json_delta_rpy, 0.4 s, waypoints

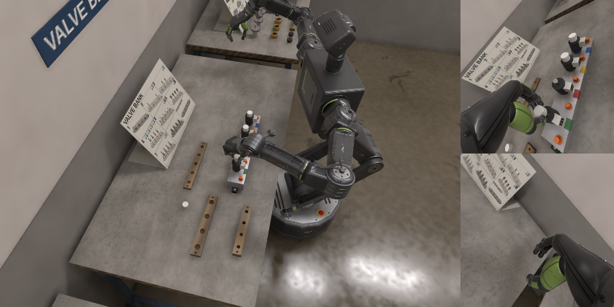R 342 -472 219, 1 0 -100, 100 0 1, 44, tips 15 17 124, 24 77 125, 6 77 125, -10 41 66, -22 39 60. L 441 229 145, 3 -2 -100, -49 87 -3, 16, tips 15 -29 124, 23 -60 126, 6 -59 125, -10 -43 56, -22 -42 51. Base. Camera 562 1020 1212, -7 -60 -80, -99 13 -1

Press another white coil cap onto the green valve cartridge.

{"right": {"position": {"x": -0.6, "y": 0.5, "z": 0.4}, "rotation": {"roll": 0.3, "pitch": -0.1, "yaw": -0.1}, "grip": 0.47, "thumb": {"thumb_x": 0.1, "thumb_y": 0.1, "thumb_z": 0.0}, "index": {"index_x": -0.3, "index_y": 1.2, "index_z": -0.6}, "middle": {"middle_x": 0.0, "middle_y": -0.1, "middle_z": 0.0}, "ring": {"ring_x": 0.0, "ring_y": -0.3, "ring_z": -0.6}, "little": {"little_x": 0.2, "little_y": -0.1, "little_z": 0.0}}, "left": {"position": {"x": 0.9, "y": -0.2, "z": -9.9}, "rotation": {"roll": 0.0, "pitch": -0.1, "yaw": 0.0}, "grip": 0.01, "thumb": {"thumb_x": 2.1, "thumb_y": -16.4, "thumb_z": -5.0}, "index": {"index_x": -1.8, "index_y": 10.9, "index_z": -3.9}, "middle": {"middle_x": -0.3, "middle_y": 5.9, "middle_z": -2.8}, "ring": {"ring_x": -0.5, "ring_y": 0.5, "ring_z": 0.3}, "little": {"little_x": 0.3, "little_y": 0.0, "little_z": 0.0}}, "base": {"forward": 0.1, "left": 0.5, "turn_left": 0.0}}
